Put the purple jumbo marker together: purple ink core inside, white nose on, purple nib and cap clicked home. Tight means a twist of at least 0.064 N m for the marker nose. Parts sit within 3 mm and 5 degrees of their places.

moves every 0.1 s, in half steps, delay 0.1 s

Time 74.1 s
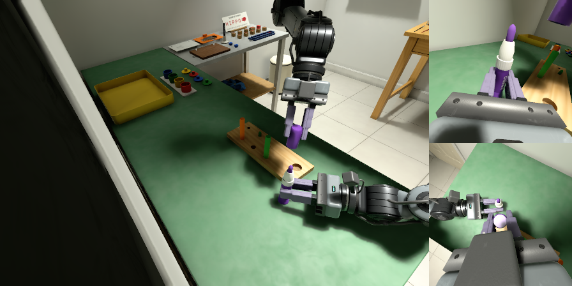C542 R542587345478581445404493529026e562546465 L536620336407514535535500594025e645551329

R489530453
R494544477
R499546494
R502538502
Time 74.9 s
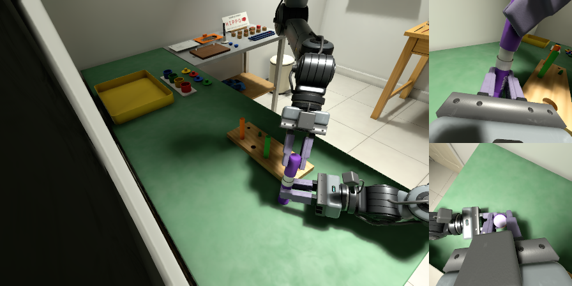C542 R539597334476579443405492529026e563549454 L536620336407514535535500594025e645551329

hold
R502502502502498502500
R504504504
R500506500
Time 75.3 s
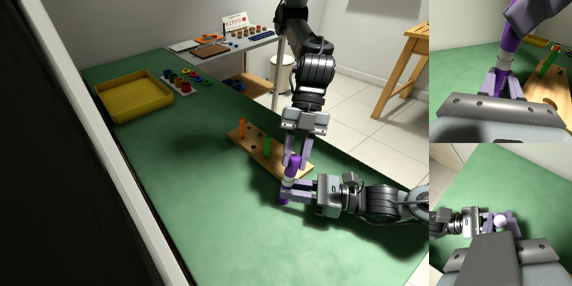C542 R539598334476579444404491528026e562549454 L536620336407514535535500594025e645551329

R494506497
R494506497
R498506498500500498500
R498508498505500492500
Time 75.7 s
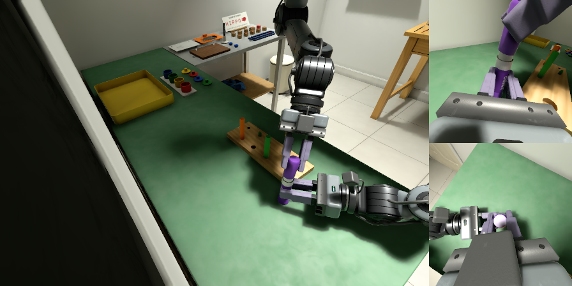C542 R539599334476579444404491528026e562549454 L536620336407514535535500594025e645551329

R498506498509500489500
R500504500507500491500
hold
hold
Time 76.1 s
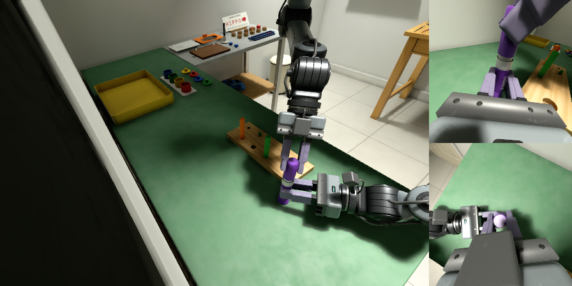C542 R538600333481583448404496528026e565550451 L536620336407514535535500594025e645551329

R500500500
R500502500
R498506498502500496500
R498512498505502492500
R500516500503502492500
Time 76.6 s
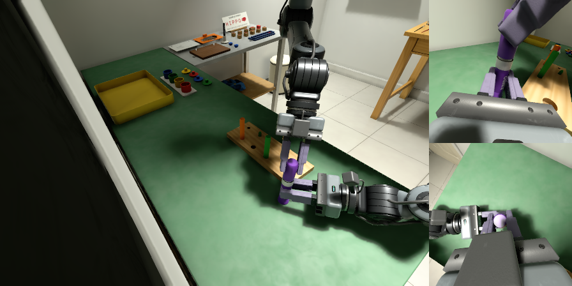C542 R538601333483584449404498528026e566550450 L536620336407514535535500594025e645551329

R500518502500504496500e498500498
R502524502500504500500e490500501
R500528502502504500500
R502528502502504500500
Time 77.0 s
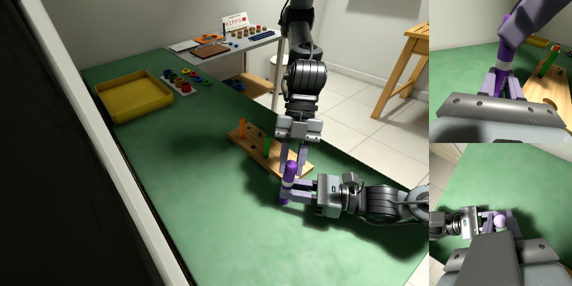C542 R538602333483584449405500530026e566550450 L536620336407513535535500594025e645551329

R502526502502504500500
R502512504504504500500
R500498502504504498500
R500496502
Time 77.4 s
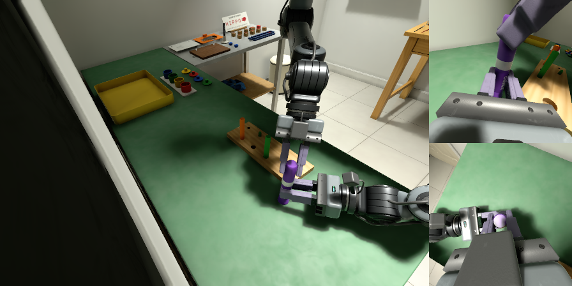C542 R538602333482584449406499533026e566550450 L536620336407513535535500594025e645551329

R500494502
hold
hold
R500498500
R500502502500502500521
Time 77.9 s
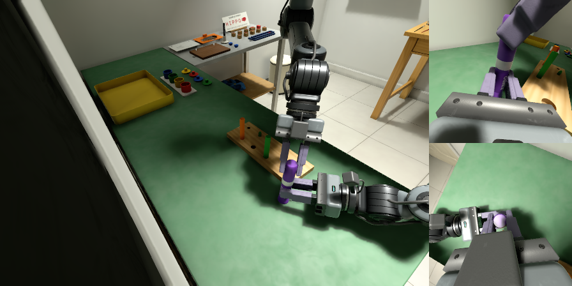C542 R538602333482585450406500533026e566550449 L536620336407513535535499594025e645551329

hold
R500500502502500500500
hold
hold
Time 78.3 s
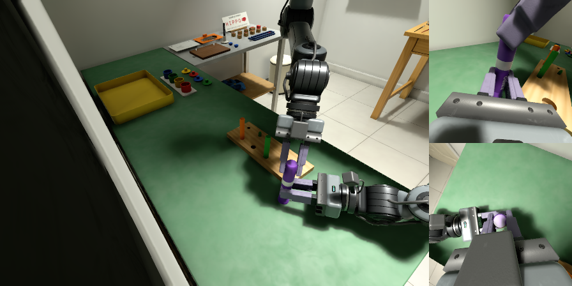C542 R538602333482585450406500534028e566550449 L536620336407514535535500594025e645551329

hold
R500500500500500500522 L500502498500500500531
R502496504
R503486508
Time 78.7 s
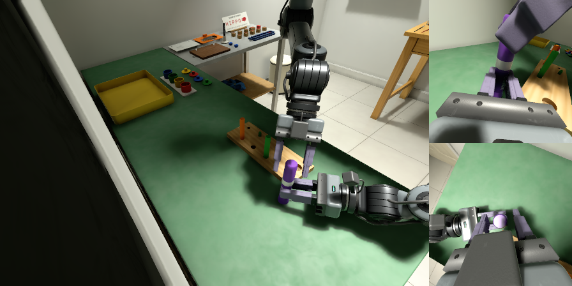C542 R538602333482585450406499534061e566550449 L536620336407513535535500594025e645551329

R506472517 L500502500
R508456523
R509440525
R509430527 L502500500500500500514
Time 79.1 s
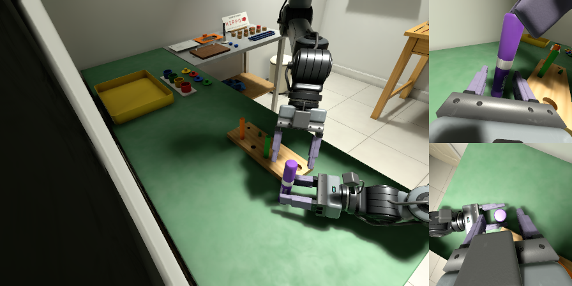C542 R539596337482585450406499534069e566549453 L536620336407514535535500594056e645551329

R509430527 L508498497
R509436525 L521496492
R508452517 L540488486
R505470509 L557478478
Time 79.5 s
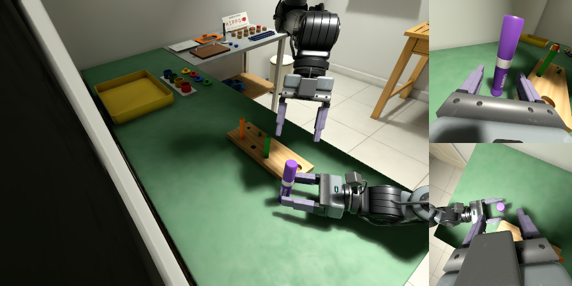C542 R541581343482585450406499534069e562548459 L538620336407514535535500594070e647551329

R502486502 L567466475
L565458477
R500500500 L550464483
L531478489
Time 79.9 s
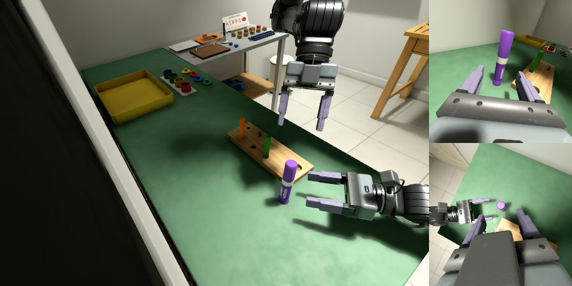C542 R542576344482585450406499534069e560547459 L552613330407514535535500594070e662548331

L513488495
hold
hold
hold
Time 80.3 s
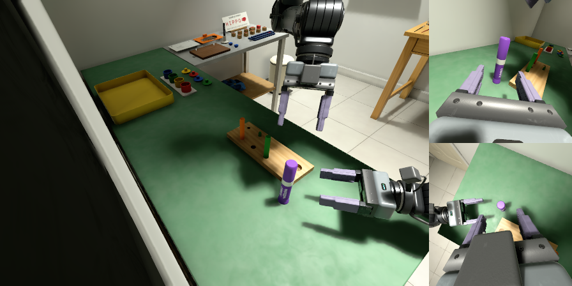C542 R542576344482585450406499534069e560547459 L556610329407514535535500594070e666546332

hold
hold
hold
hold
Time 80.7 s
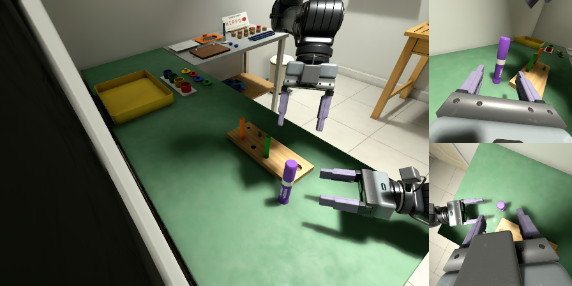C542 R542576344482585450406499534069e560547459 L556610329407514535535500594070e666546332

hold
hold
hold
hold
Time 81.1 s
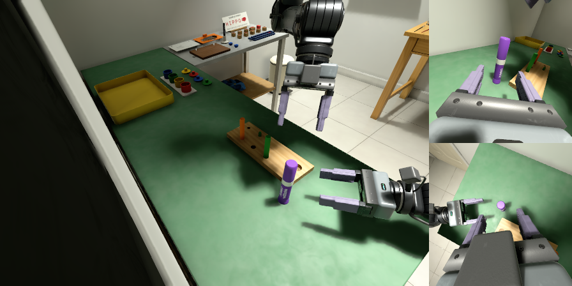C542 R542576344482585450406499534069e560547459 L556610329407514535535500594070e666547332

done
